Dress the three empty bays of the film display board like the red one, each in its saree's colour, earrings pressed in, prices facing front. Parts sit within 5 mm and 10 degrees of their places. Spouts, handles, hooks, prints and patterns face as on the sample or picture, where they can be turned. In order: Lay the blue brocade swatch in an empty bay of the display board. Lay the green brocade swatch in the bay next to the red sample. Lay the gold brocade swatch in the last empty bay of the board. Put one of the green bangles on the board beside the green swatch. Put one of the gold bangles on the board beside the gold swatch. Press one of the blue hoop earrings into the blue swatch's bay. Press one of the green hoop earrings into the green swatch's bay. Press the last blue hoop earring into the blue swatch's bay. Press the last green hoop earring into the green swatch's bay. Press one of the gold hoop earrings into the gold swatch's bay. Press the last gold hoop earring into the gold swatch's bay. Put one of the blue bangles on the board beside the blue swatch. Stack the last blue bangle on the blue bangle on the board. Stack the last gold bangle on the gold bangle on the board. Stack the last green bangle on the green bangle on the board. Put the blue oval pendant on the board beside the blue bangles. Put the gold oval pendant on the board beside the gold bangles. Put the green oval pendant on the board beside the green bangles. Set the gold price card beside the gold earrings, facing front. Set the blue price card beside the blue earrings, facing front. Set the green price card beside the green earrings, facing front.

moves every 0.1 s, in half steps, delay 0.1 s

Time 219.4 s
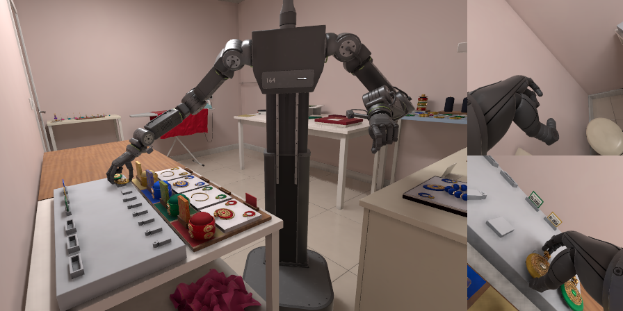C516 R380591500488599490426484435057t512504604i520574605m505575606r492533555l482533550e452520567 L592550417487593465533537587031t513491591i513430592m506463562r492466555l482467549e657530507

Rt500504500i500499500r500501498
hold
hold
R502484502
R503468504
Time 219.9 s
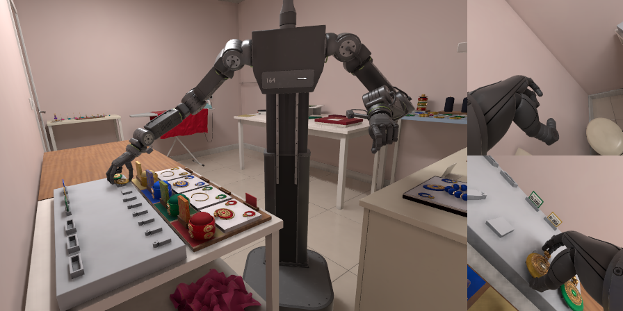C516 R380590500488599490426484435057t512505604i520575605m505576606r492534553l482533549e452520567 L592550417487593465533537587031t513491591i513430592m506463562r492466555l482467549e657530507

R507442509
R519424517500500498500
R540416538503502495500
R560424559505504493500
R577446577505506493500e569482580
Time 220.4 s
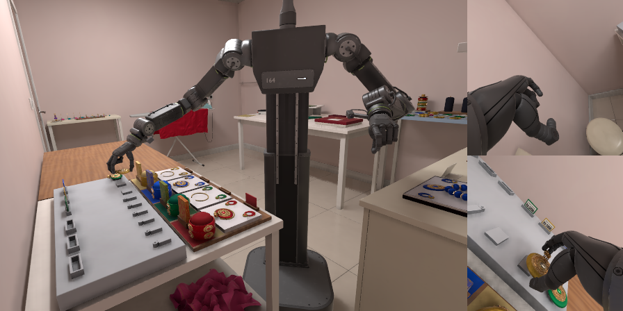C516 R384577504490599491425486435057t512505604i520575605m505576606r492534553l482533549e456514578 L592550417487593465533537587031t513491591i513430592m506463562r492466555l482467549e657530507

R586470586505506491500e596508570
R591488591507504491500e618530554
R594500593507504491500e630540538
R593518589507504491500e628536526
R588536583506504489500e615524520
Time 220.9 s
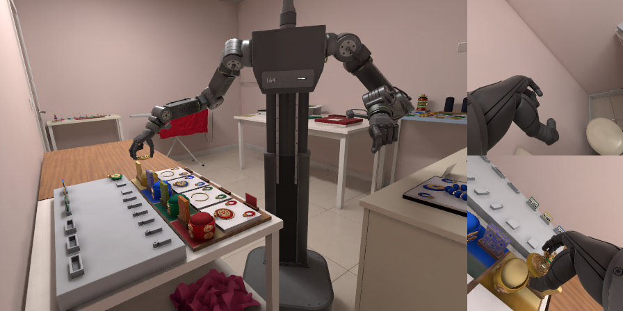C516 R403572524495600495422493437057t512505604i520575605m505576606r492534553l482533549e481519590 L592550417487593465533537587031t513491591i513430592m506463562r492466555l482467549e657530507

R574558569507504491500
R555574554505504493500
R533578531503502495500
R515572516
R505556505t501503500i499498500m501498499l501500499
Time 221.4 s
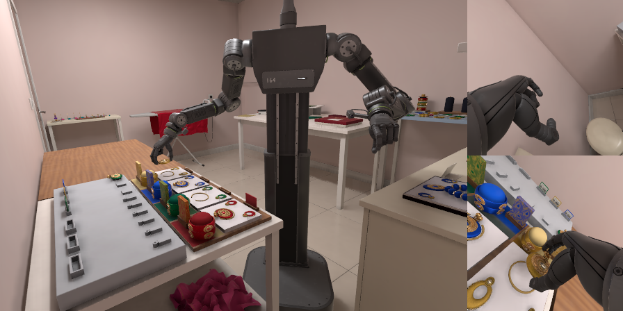C516 R416585536500600499421499439057t512505604i520575605m505576606r492534553l482533549e494522591 L592550418487593465533537587031t513491591i513430592m506463562r492466555l482467549e657530507

R502538502
R500520500
hold
hold
hold
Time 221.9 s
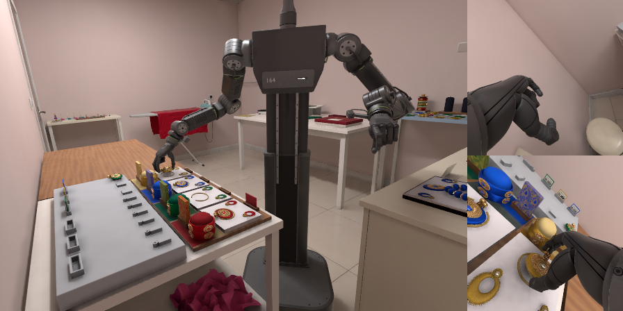C516 R417592536500600499421500439057t513505604i520574605m505575605r492534553l482533548e493524590 L592550417487593465533537587031t513491591i513430592m506463562r492466555l482467549e657530507

hold
hold
hold
R500500498
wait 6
R500512500500502498500
R498524498500504498500
R498522498500504498500
R500512498
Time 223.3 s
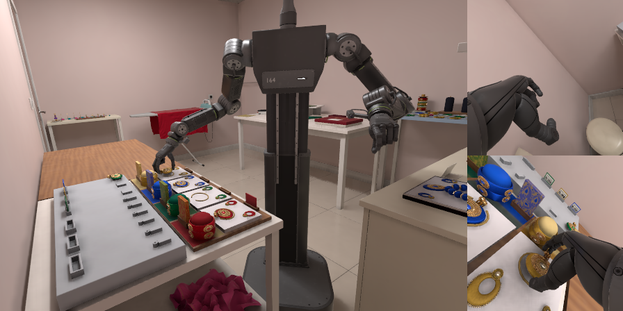C516 R416595536501600499420500440057t513505604i520574605m505575605r492534553l482533548e493526588 L592550417487593465533537587031t513491591i513430592m506463562r492466555l482467549e657530507

hold
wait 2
R500500500t500501500i500499500m500499500
R500502500t500501500i500499500m500499500
Rt500499500i500501500m500501500
Rt500498500i500502500m500502500
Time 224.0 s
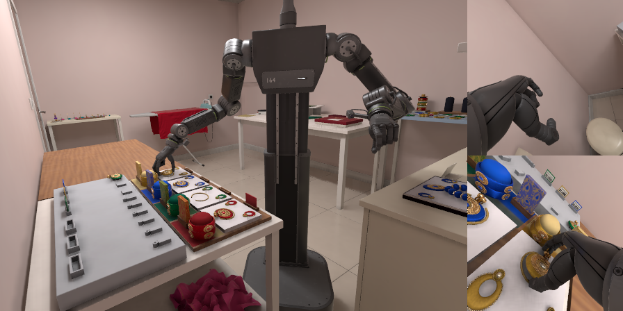C516 R416596536501600499419501441058t513504604i520574605m505575605r492534553l482533548e493526588 L592550417487593465533537587031t513491591i513430592m506463562r492466555l482467549e657530507

Rt500497500i500503500m500503500
R500496502t500497500i500504500m500503500
R500476502t500494500i500505500m500505500r500500501l500500501
R498454500t500496500m500503500
R493426497r500500502
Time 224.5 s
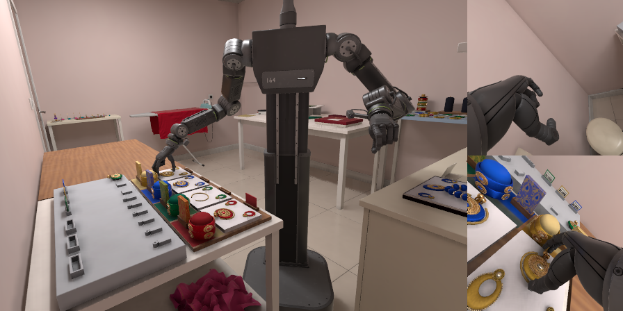C516 R416593536501600499419501441068t513499604i520580605m505580605r492534554l482533548e493525589 L592550417487593465533537587031t513491591i513430592m506463562r492466555l482467549e657530507

R485408494498500502500l500500501
R459408486
R433420476497500505500
R408446466495498507500
R395468462493498509500
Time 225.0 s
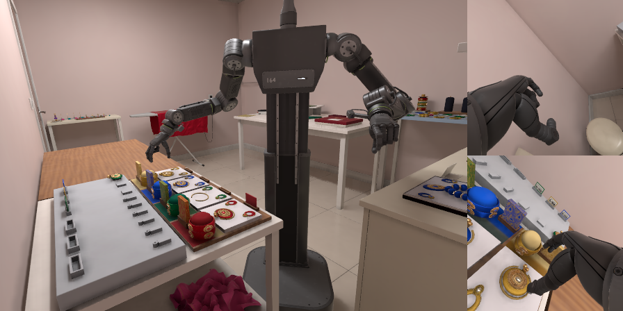C516 R408575533500600498419498441070t513498604i520581605m505581605r492534555l482533550e484520591 L592550418487593465533537587031t513491591i513430592m506463562r492466555l482467549e657530507

R388486459494498511500
R386494459496498511500
R386500459496498511500
R391508461496498511500
R401524465496500511500
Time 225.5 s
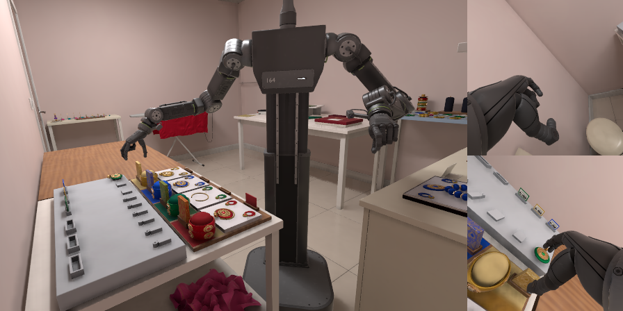C516 R383573524493600493421490439070t513498604i520581605m505581605r492534555l482533550e464521579 L592550417487593465533537587031t513491591i513430592m506463562r492466555l482467549e657530507

R416542471495500509500
R438550477497500507500
R457550485
R476540492499500504500
R489530498
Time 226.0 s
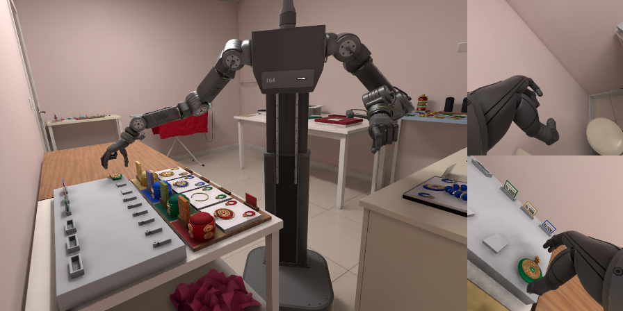C516 R367582518489599490422485439070t513498604i520581605m505581605r492534555l482533550e454522566 L592550417487593465534537587031t513491591i513430592m506463562r492466555l482467549e657530507

hold
hold
hold
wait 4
R504498501
hold
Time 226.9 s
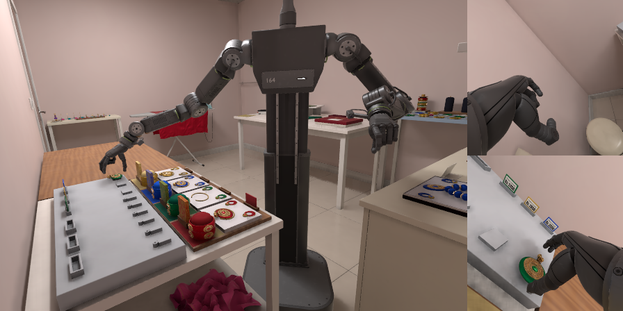C516 R366585518488599490422484439070t513498604i520581605m505581605r492534555l482533550e454523565 L592550417487593465533537587031t513491591i513430592m506463562r492466555l482467549e657530507

hold
hold
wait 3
R500514500
R500528500
R500532498
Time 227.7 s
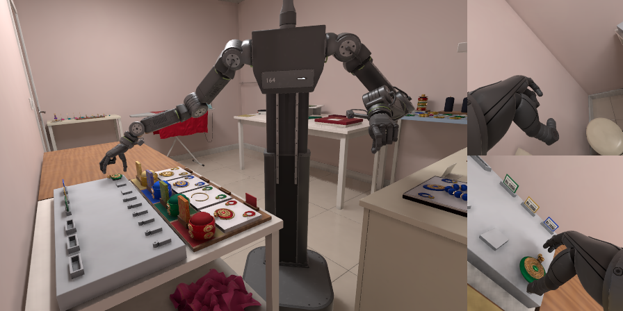C516 R366586518488599490422484439070t513498604i520581605m505581605r492534555l482533550e454524564 L592550417487593465533537587031t513491591i513430592m506463562r492466555l482467549e657530507

R502524500
R502512500
R502504502
hold
hold
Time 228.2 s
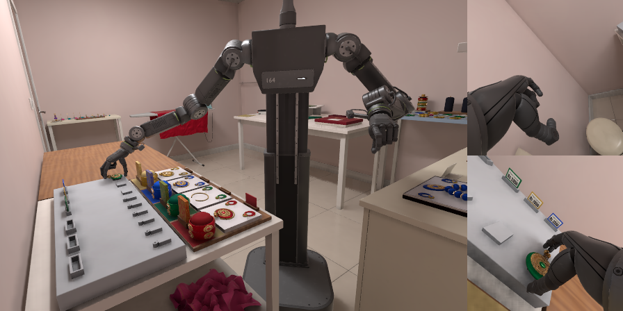C516 R366591518488599490422484439070t513498604i520581605m505581605r492534555l482533550e454525562 L592550417487593465533537587031t513491591i513430592m506463562r492466555l482467549e657530507

Rt500505500i500497500m500497500
R502498500500502502500t500507500i500494500m500495500
Rt500507500m500494500
Rt500507500i500494500m500495500
Rt500506500i500494500m500495500
Rt500502500i500499500m500499500
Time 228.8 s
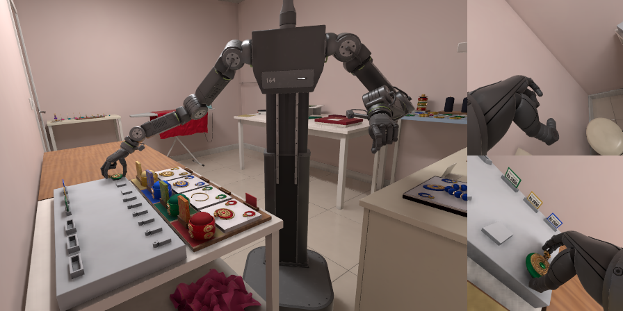C516 R366591517487599490422484440057t513505604i520574605m505575605r492534555l482533550e454525562 L592550417487593465533537587031t513491591i513430592m506463562r492466555l482467549e657530507

Rt500504500i499499500m500499500r500500499
Ri499500500l500500499
Rr500500498
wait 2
R502484502
R502468502
R512444496502500500500
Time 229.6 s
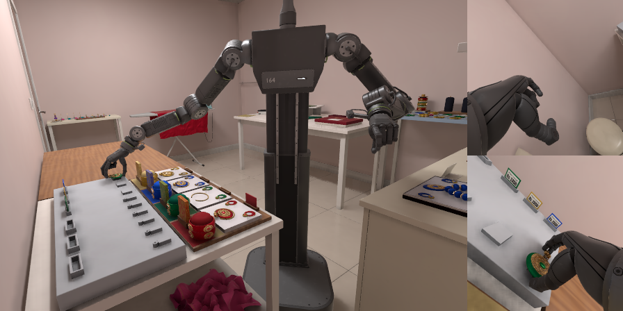C516 R366589517487599490422484440057t513505604i520575605m505576605r492534553l482533549e454524563 L592550417487593465533537587031t513491591i513430592m506463562r492466555l482467549e657530507

R526430488502500498500
R556430471
R583440459501500496500e550516537
R601450450
R609460444503500495500
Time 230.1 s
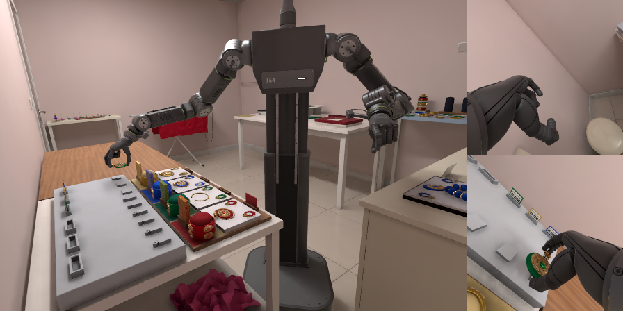C516 R379575511489599492421486440057t513505604i520575605m505576605r492534553l482533549e462525572 L592550417487593465533537587031t513491591i513430592m506463562r492466555l482467549e657530507

R610472442
R612484440501500496500
R614494439501500494500
R614498439503500493500
R616500439503500493500
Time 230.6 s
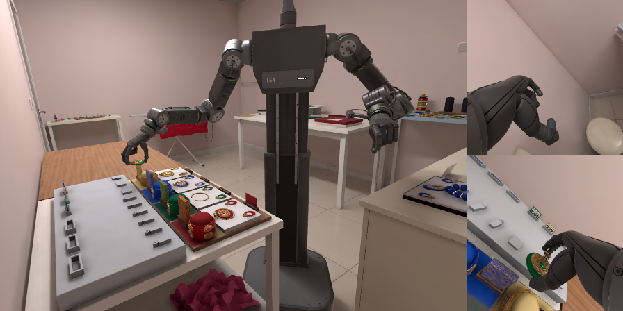C516 R404571498491599494421490440057t513505604i520575605m505576605r492534553l482533549e475533572 L592550417487593465533537587031t513491591i513430592m506463562r492466555l482467549e657530507

R616500439
R616500439501498494500
R614500439503498493500
R612500440e544528469
R612502440503500493500e527518476
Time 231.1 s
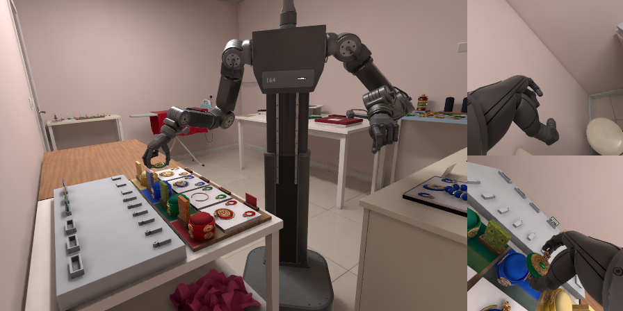C516 R429572485495600497421494440057t513505604i520575605m505576605r492534553l482533549e487541566 L592550417487593465533537587031t513491591i513430592m506463562r492466555l482467549e657530507

R610510442e521514478
R611520444503500493500e509510480
R609530444e502510477
R605536447501500496500e502512473
R590548453501500496500e506512473
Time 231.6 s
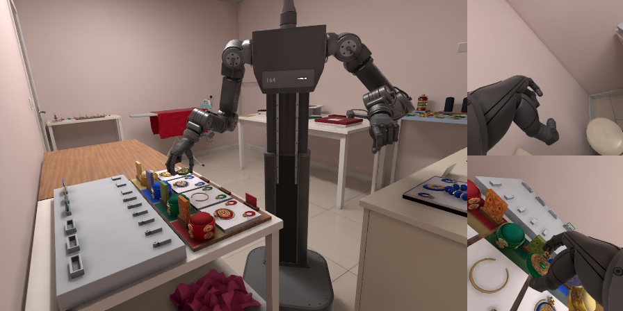C516 R454576472498600499420497440057t513505604i520575605m505576605r492534553l482533549e489543561 L592550417487593465533537587031t513491591i513430592m506463562r492466555l482467549e657530507

R571560464e499508478
R541566479e496502488
R519564493500498498500
R504550501
R501534504
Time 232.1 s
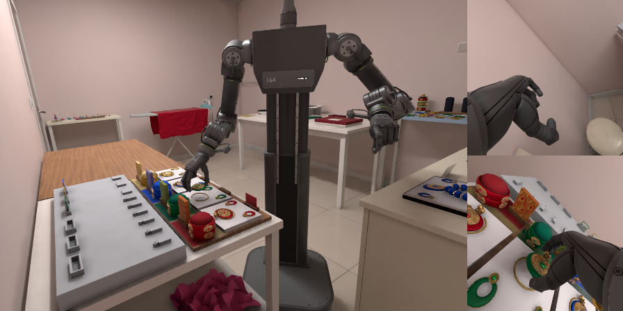C516 R463590467499600500420499440057t513505604i520575605m505576605r492534553l482533549e490544558 L592550417487593465533537587031t513491591i513430592m506463562r492466555l482467549e657530507

R498518502
hold
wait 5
R498498502
hold
hold
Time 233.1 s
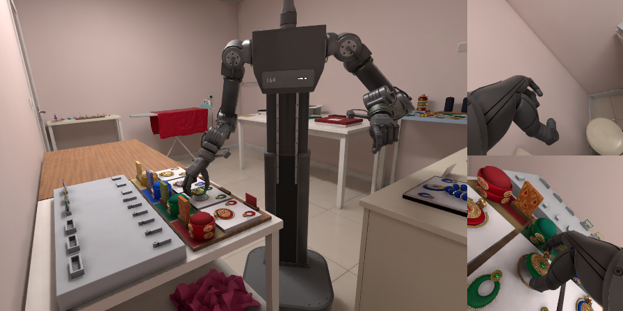C516 R463592468500600499420499440057t513505604i520575605m505576605r492534553l482533549e490544558 L592550417487593465533537587031t513491591i513430592m506463562r492466555l482467549e657530507

R498500502
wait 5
R502512502
R502524502500502500500
R502522502
hold
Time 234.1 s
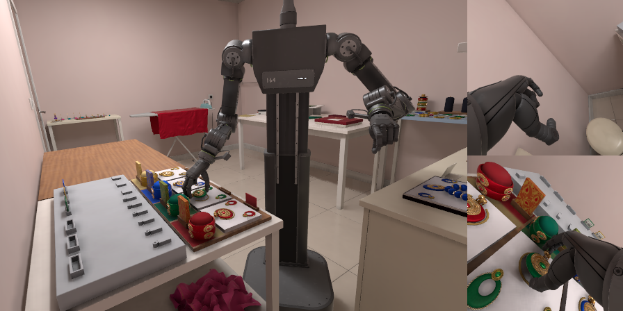C516 R463595468500600500420499440057t513505604i520575605m505576605r492534553l482533549e491545557 L592550417487593465533537587031t513491591i513430592m506463562r492466555l482467549e657530507

hold
R500500502
hold
Rt500502500i500499500l500500499
R500500502t500501500m500499500l500500499
R500502502t500499500i500501500m500501500l500500501
Rt500499500i500502500m500502500l500500501
Rt500498500i500503500m500503500
Rt500497500i500503500m500503500
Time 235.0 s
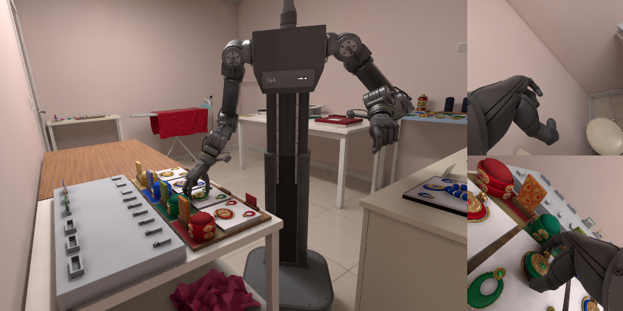C516 R463596468499600500420499440060t513504604i520576605m505577605r492534553l482533549e491545557 L592550417487593465533537587031t513491591i513430592m506463562r492466555l482467549e657530507

R498496502t500493500i500505500m500505500r500500501
R498476502m500503500
R500458502t500497500i500502500m500501500r500500502l500500501
R500462502
hold
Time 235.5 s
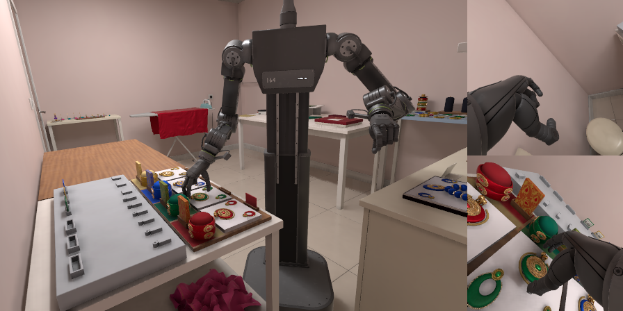C516 R463591468500600499420499440071t512498604i520581605m505581605r492534555l482533549e491545558 L592550417487593465533537587031t513491591i513430592m506463562r492466555l482467549e657530507

hold
Rl501500500
hold
R500496500t500505500i500496500m500497500
R498476500t500511500i500491500m500491500
R494452501t500514500i500487500m500488500
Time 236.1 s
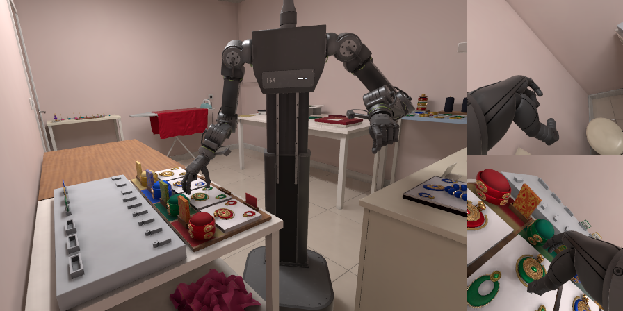C516 R463589468499600500420499440062t513502604i520577605m505578605r492534555l482533550e491545558 L592550417487593465533537587031t513491591i513430592m506463562r492466555l482467549e657530507

R467430499498500498500t500514500i500487500m500488500e467496497
R439422496496502499500t500512500i500488500m500488500e448494490
R407432490496504499500t500511500i500488500m500488500e434490482
R389448487494504499500t501500500i500499500m500499500
R376466487494506499500t500501500i500499500m501500500r500500499l500500499
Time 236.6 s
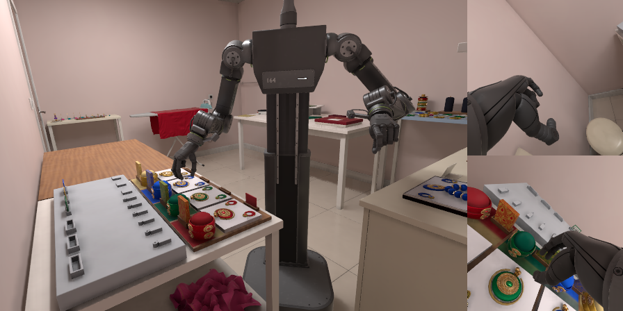C516 R449574466501600497419499442028t513519604i520559605m505560605r492534555l482533550e480543555 L592550417487593465533537587031t513491591i513430592m506463562r492466555l482467549e657530507

R371480488493506497500t500501500i500497500m500496500r500499500l500499500
R369488488494506499500t500503500m500495500
R369492488492506499500t500504500m500495500l500500501
R368492486492506499500t500502500m500499500
R370492486492506499500t500502500i500499500m500499500r500501499l500501499
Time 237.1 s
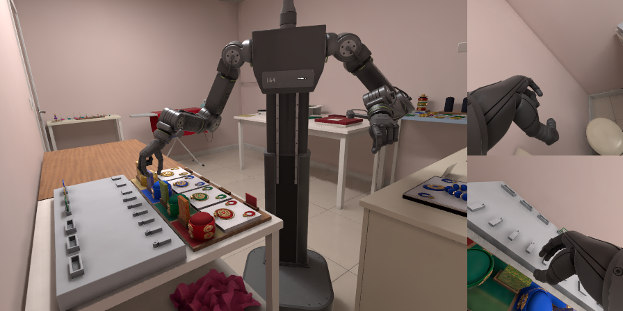C516 R420572462503600492416498445023t513521604i520556605m505557605r492533555l482533550e466539549 L592550417487593465533537587031t513491591i513430592m506463562r492466555l482467549e657530507

R370492486494504499500t500499500r500501500l500500499
R371492488494504499500t500501500i500499500m500498500r500500499
R369492488492506499500i499500500m500499500r500500501l500500501
R371492488492506499500l500500501
R376492487492506501500i500501500
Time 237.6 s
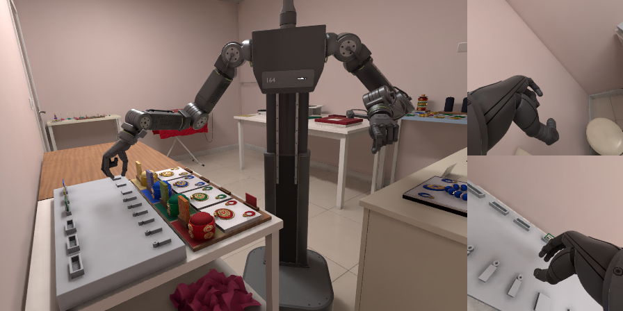C516 R391570458505599486414497448021t513522604i520556605m505556605r492534555l482533550e453532538 L592550417487593465533537587031t513491591i513430592m506463562r492466555l482467549e657530507

R385494488494506501500
R401496491
R422500494496504501500
R445502497
R465504499
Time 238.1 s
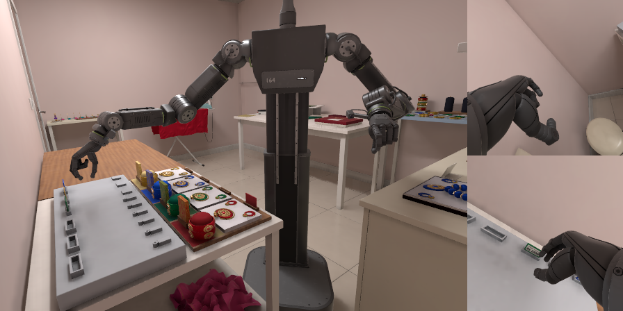C516 R370569456505598482413496451021t513522604i520556605m505556605r492534556l482533550e444523525 L592550417487593465533537587031t513491591i513430592m506463562r492466555l482467549e657530507

R484502501
hold
hold
hold
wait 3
R504498499
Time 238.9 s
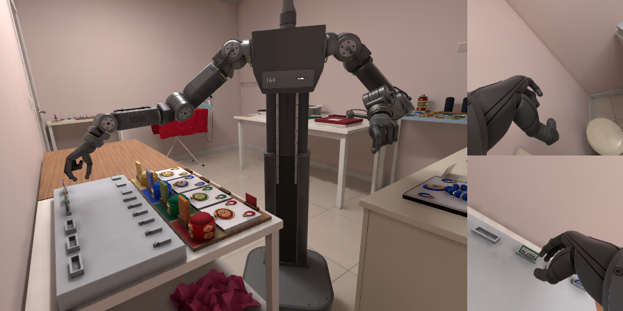C516 R368570455504598482413495451021t513522604i520556605m505556605r492534556l482533550e443521523 L592550417487593465533537587031t513491591i513430592m506463562r492466555l482467549e657530507

hold
hold
R502498502
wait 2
B498497501
B492488505
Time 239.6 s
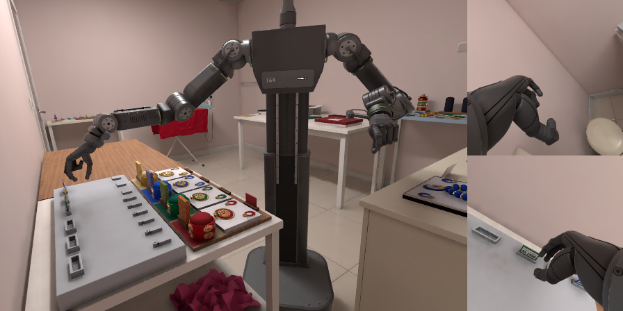C516 R368570455504598482413495451021t513522604i520556605m505556605r492534556l482533550e443521523 L592550417487593465533537587031t513491591i513430592m506463562r492466555l482467549e657530507

B484475510
B477463514
B473455517
B470451518
B471452518
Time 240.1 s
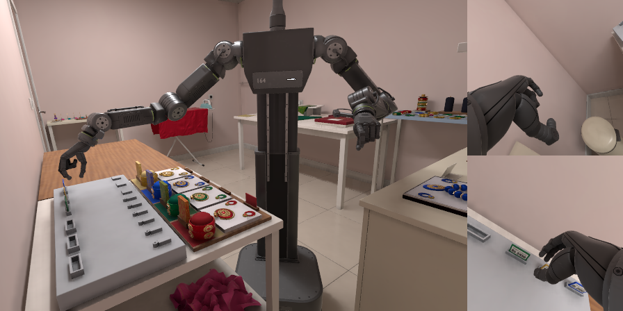C516 R357570461505598482415495447021t513522604i520556605m505556605r492534556l482533550e427521533 L582549433488593464529537588031t513491591i513430592m506463562r492466555l482467549e641530529

B474457516
B479466513
B486478509
hold
hold
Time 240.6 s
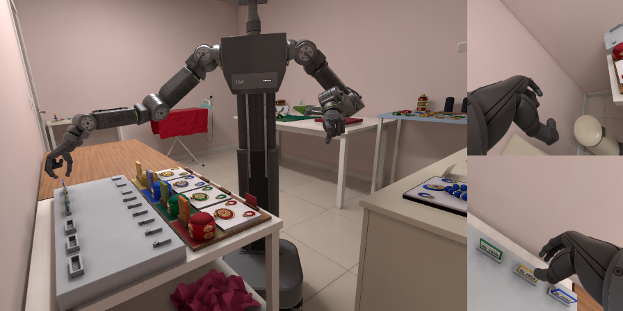C516 R344570466506598483418495443021t513522604i520556605m505556605r492534556l482533550e414522540 L571549450491593464525537589031t513491591i513430592m506463562r492466555l482467549e628530544

hold
hold
hold
hold
hold
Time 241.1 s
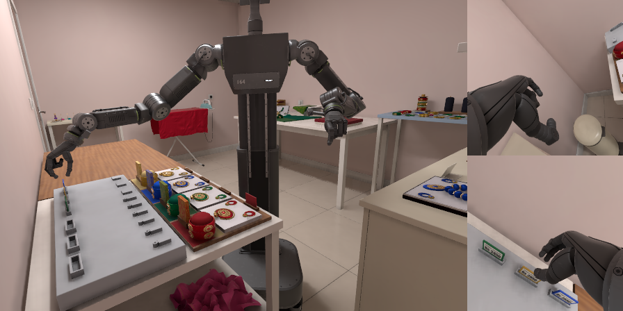C516 R346570465506598483418495443021t513522604i520556605m505556605r492534556l482533550e414521540 L572550448490593464525537589031t513491591i513430592m506463562r492466555l482467549e628530544

hold
hold
hold
R502508502e500510500 L502510502e500510500
R501524504e500526500 L501524504e500526500
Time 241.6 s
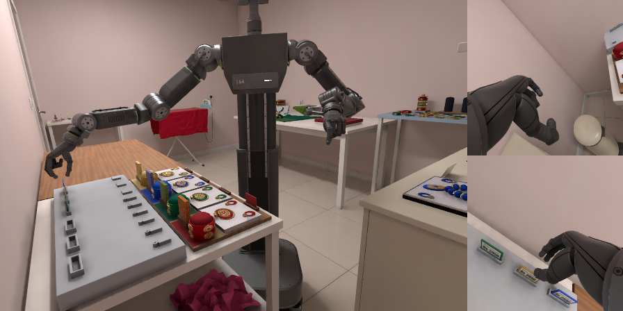C516 R346570465506598483418495443021t513522604i520556605m505556605r492534556l482533550e414522540 L572550448490593464525537589031t513491591i513430592m506463562r492466555l482467549e628530544

R501538504e500540500 L501538504e500540498
R500538502e500542498 L502540502e500542498
R502528500e500532498 L502530502e500532498
hold
hold
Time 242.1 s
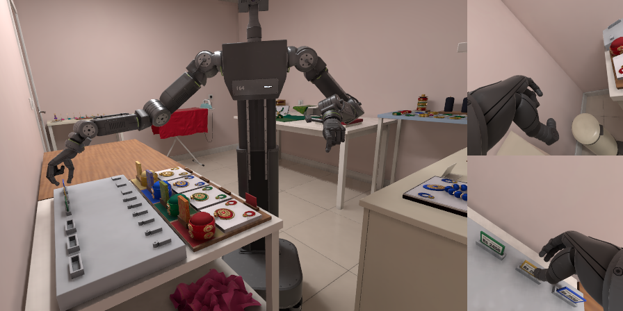C516 R345577465506598483418495443021t513522604i520556605m505556605r492534556l482533550e414529540 L572557448490593464525537589031t513491591i513430592m506463562r492466555l482467549e628537544

hold
hold
hold
hold
R501520504t500504500i500495500m500495500
R501540506
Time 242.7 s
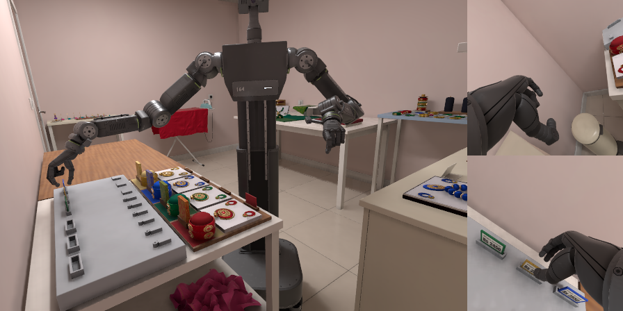C516 R345578465506598483418495443021t513522604i520556605m505556605r492534556l482533550e414529539 L572557449490593464525537589031t513491591i513430592m506463562r492466555l482467549e628537544

R501542506t500504500i500495500m500495500
R501528504t500504500i500495500m500495500
R500512502t499504500i500495500m500495500
Rt499504500i500494500m500495500
Rt500504500i500494500m500494500
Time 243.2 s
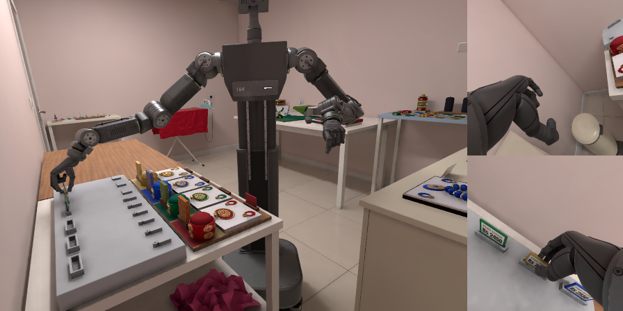C516 R345585465506598483418495443006t513529604i520548606m505547606r492534556l482533550e415529537 L572557449490593464525537589031t513491591i513430592m506463562r492466555l482467549e628537544

Rt500504500i500494500
Rt500504500i500498499m500500499
Rt500502500i499498499m500498499
Rt501504498i498496498m500495498r500500499
Rt501508497i498493498m499493497r500500498l500500498
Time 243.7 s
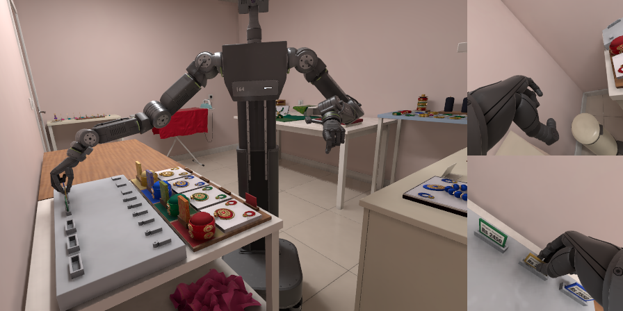C516 R345585465506598483418495443001t513532605i520545606m506545606r492534555l482533550e415529537 L572557449490593464525537589031t513491591i513430592m506463562r492466555l482467549e628537544

Rt501511496i498491497m499492496r500500497l501500498
hold
Rt501511496i498493497r500500498l501500498
Rr499500498
Rr499500498l500500498
Rr500500498l500500498
R503490504
R503480504r500500498l500500498
R502462502
